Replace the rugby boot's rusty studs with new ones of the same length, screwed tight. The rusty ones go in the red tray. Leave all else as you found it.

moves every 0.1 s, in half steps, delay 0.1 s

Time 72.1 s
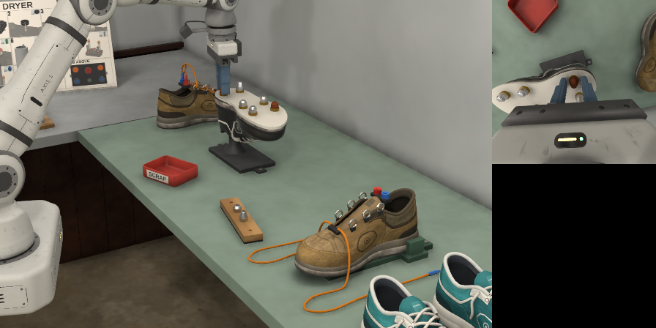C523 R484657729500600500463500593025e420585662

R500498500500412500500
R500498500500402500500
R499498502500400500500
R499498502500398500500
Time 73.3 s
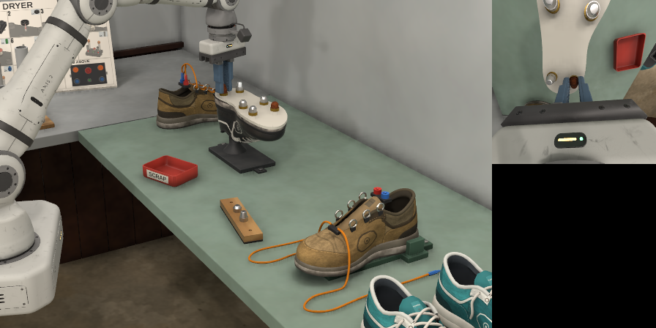C523 R484657729500600500442500418016e420585662

R494494501500398500500
R496494500500400500500
R496494500500402500500
R496494500500408500500
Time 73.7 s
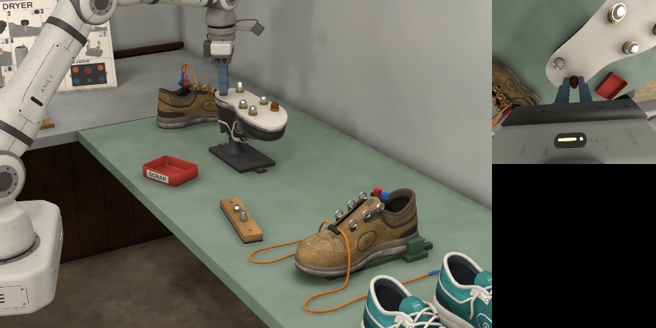C523 R485657729500600500514500401016e420585662

R496494500500422500500
R496494500500454500500
R497494498499484502500
hold
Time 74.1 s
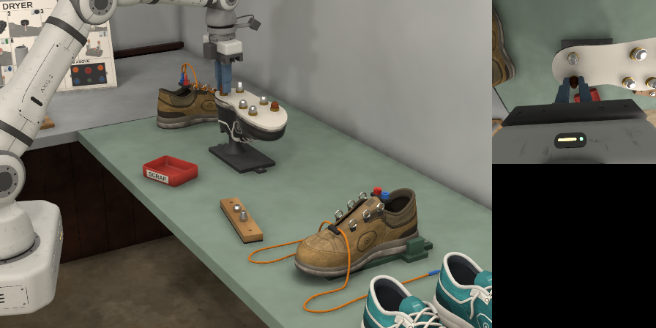C523 R484657729500600500556500417016e420585662

R497494498500500500500
hold
hold
R497496498500518500510
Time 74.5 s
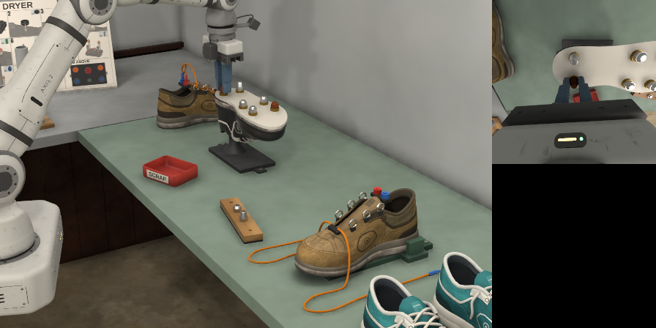C523 R484657729500600500557500418016e420585662

R497498498500540500509
R497498498499570502500
R498502499499596502500
R500502500500610500500
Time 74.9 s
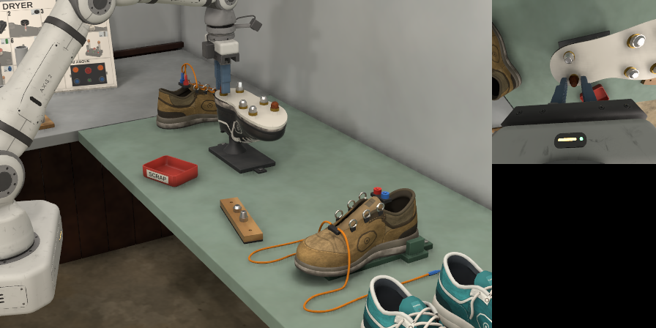C523 R484656729500600500532500405026e420585662

R498498499500612500500
R500498500500612500500
R500500500500612500500
R500500500500610500500
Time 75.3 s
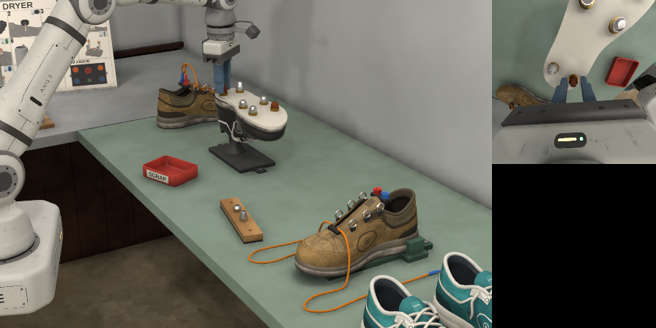C523 R484657729500600500442500418025e420585662

R500500500500610500500
R500500500500612500500
R500500500500612500500
R500498500500610500500
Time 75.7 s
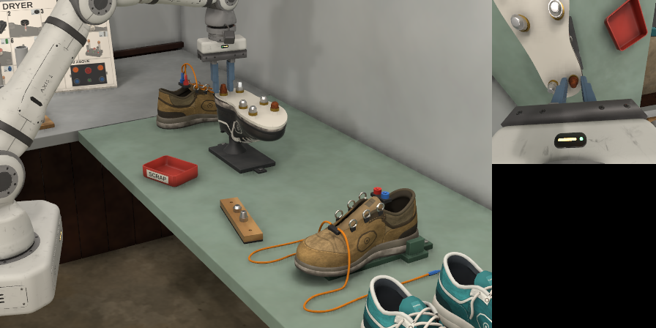C523 R484657729500600500401500488025e420585662

R500498500500610500500
R498500499500612500500
R498500499500612500500
R500500500500612500500
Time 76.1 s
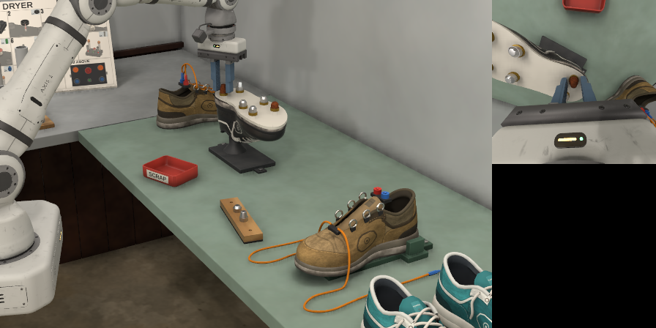C523 R484657729500600500418500557025e420585662

R500500500500612500500
R500500500500610500500
R500498500501610498500
R500498500501612498500
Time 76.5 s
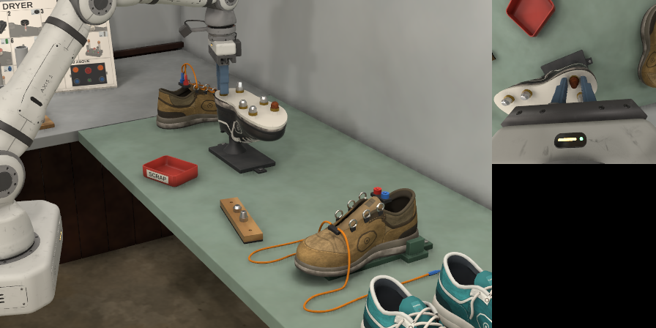C523 R484657729500600499497501600025e420585662

R500500500502612501500
R500500500502610501500
R500500500500610500500
R498498499500612500500
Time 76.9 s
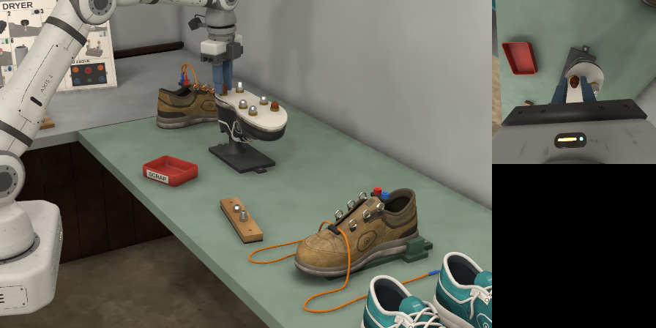C523 R484657729500600500572500569025e420585662

R500500500500612500500
R500500500500612500500
R500500500500610500500
R500498500500600500500
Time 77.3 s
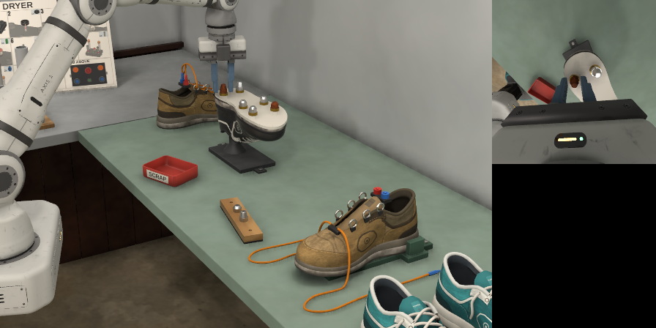C523 R484657729500600500600500492025e420585662

R500498500501584498500
R500500500501550498500
R498500499500518500500
hold
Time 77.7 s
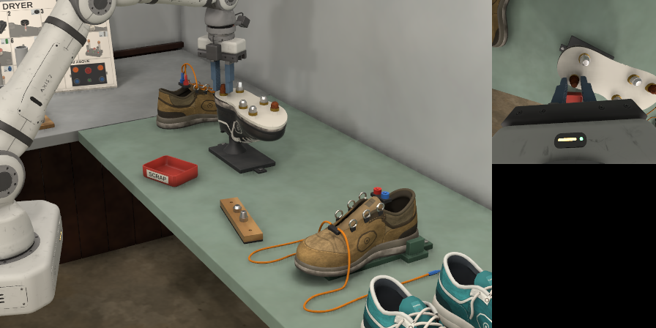C523 R484657729500600500584500445025e420585662

hold
R500498500500484500475
R500500500500462500500
R500500500500430500500
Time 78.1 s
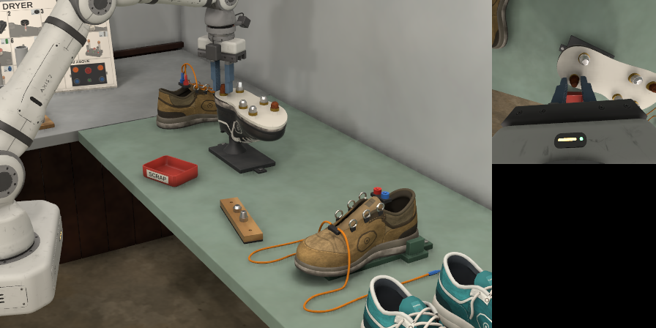C523 R484657729500600500588500452025e420585662

R500500500500404500500
R499498502500392500500
R497498501500388500500
R496498502500388500500
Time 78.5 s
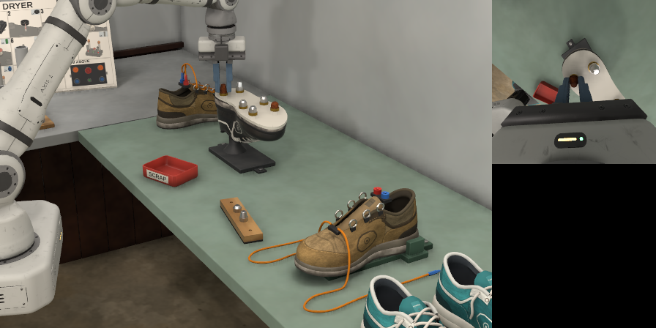C523 R484657729500600500599500511016e420585662

R496496502500388500500
R496494502500388500500
R496494502500388500500
R494494501500390500500
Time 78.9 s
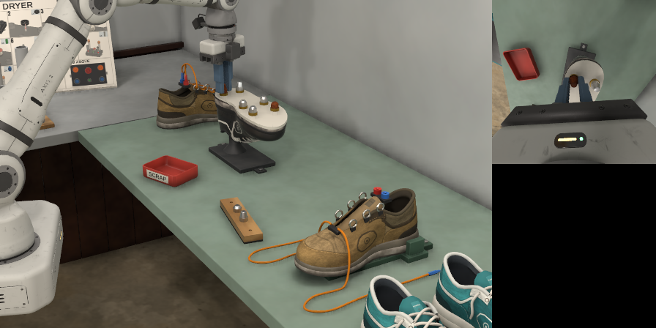C523 R484657729500600500558500581016e420585662

R496494500500390500500
R496494500499388502500
R496494500499388502500
R496494500500388500500
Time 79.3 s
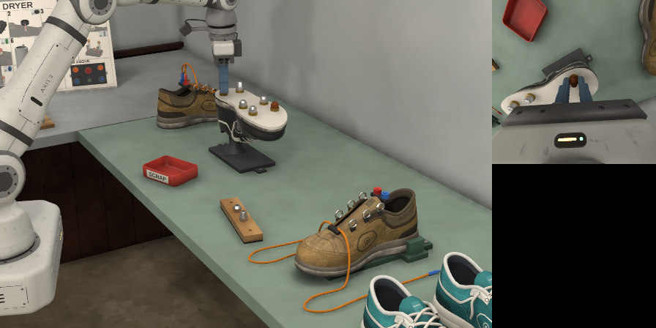C523 R485657729500600500469500595016e420585662

R496494500498388499500
R495494497498388499500
R497494498500390500500
R497494498497390501500
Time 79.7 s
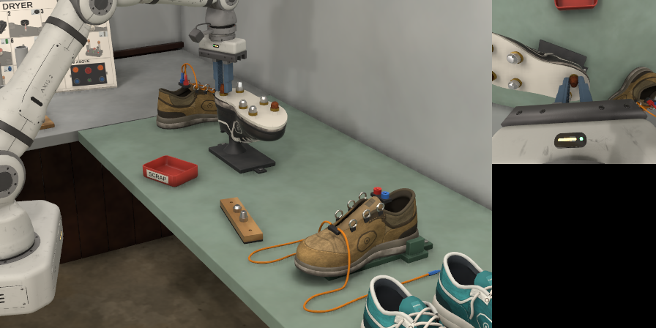C523 R484657729500600501409500541016e420585662

R497494498498388499500
R497494498500388500500
R498494496500388500500
R498492496498388499500
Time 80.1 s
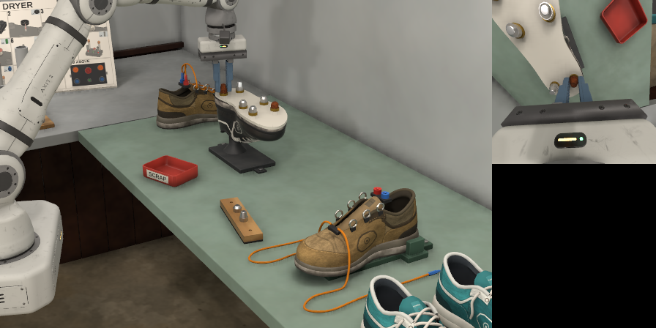C523 R484657729500600500408500460016e420585662

R499492497498390499500
R499492497500390500500
R499492497500388500500
R499492497500388500500
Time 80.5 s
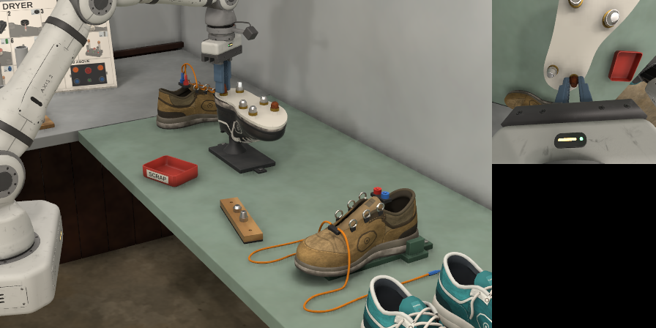C523 R484657729500600500468500405016e420585662

R500492500500390500500
R500492500500400500500
R500492500501414498500
R500492500501448498500
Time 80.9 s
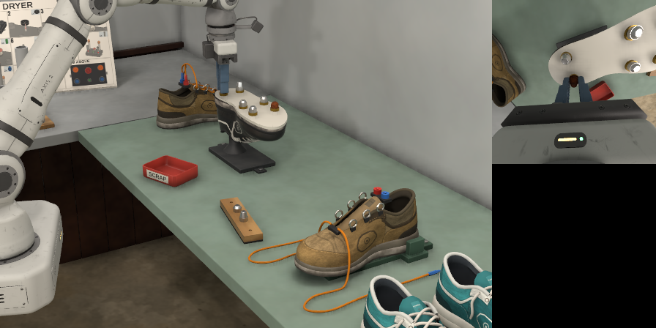C523 R484656729499600500537500407016e420585662

hold
hold
hold
R499496502500516500510
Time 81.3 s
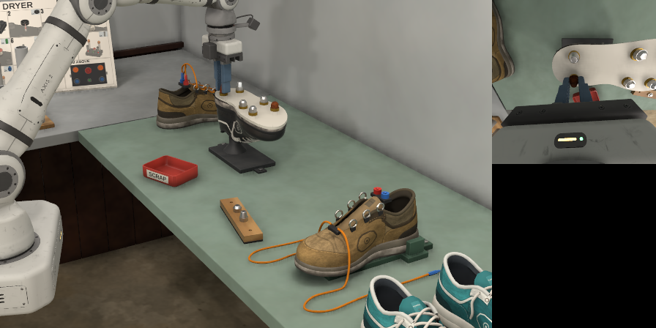C523 R484656729500600500557500418016e420585662

R499498502500538500509
R500498500501570498500
R498502499500598500500
R498502499500610500500
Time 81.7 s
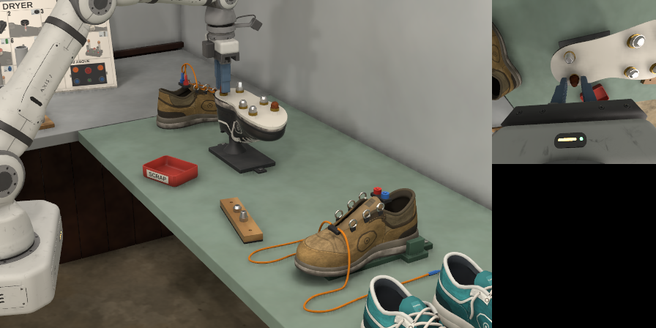C523 R484656729500600500522500402025e420585662

R500502500500610500500
R500500500500610500500
R500500500500612500500
R500500500500612500500
